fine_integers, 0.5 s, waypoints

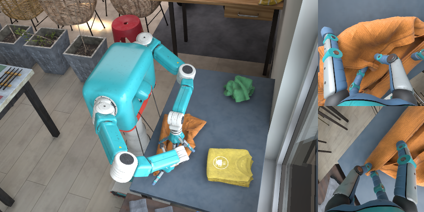R 299 -320 40, -57 0 -82, 82 0 -57, 0, tips 0 -6 125, 75 0 122, 0 5 128, -85 0 117. L 346 -168 23, -1 -15 -99, -1 -99 15, 26, tips 0 19 123, 93 0 112, 0 -20 123, -96 0 108. Base. Camera 697 -1001 1369, -30 60 -74, 94 32 -12
29877,-32024,3990,-18687,-18775,5870,0,0,-610,12544,7517,0,12221,0,531,12752,-8522,0,11739,34649,-16828,2272,29920,-136,-122,2551,0,1907,12345,9276,0,11158,0,-1984,12347,-9604,0,10841,0,0,0

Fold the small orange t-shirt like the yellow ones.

29877,-32016,3987,-18693,-18769,5876,0,0,2920,9369,7508,0,12228,0,-4604,7504,-8504,0,11781,34774,-16046,2084,29920,-144,-126,551,0,799,12351,9620,0,10820,0,-910,12364,-9577,0,10882,7,0,0
